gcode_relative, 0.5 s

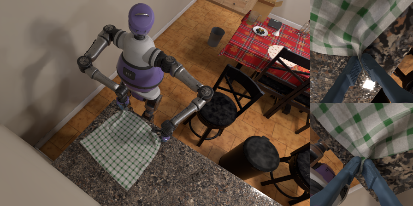R 378 104 17, 0 0 -100, 67 -75 0, 2. L 417 491 16, -1 0 -100, -79 -62 1, 3. Camera 927 593 1249, -50 -21 -84, -54 84 11

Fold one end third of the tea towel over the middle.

T1 G91 G1 X-0.3 Y0.0 Z14.5 A0.0 B0.0 C0.0 S5.4
T2 G91 G1 X-0.1 Y0.0 Z14.7 A0.0 B0.0 C0.0 S5.1
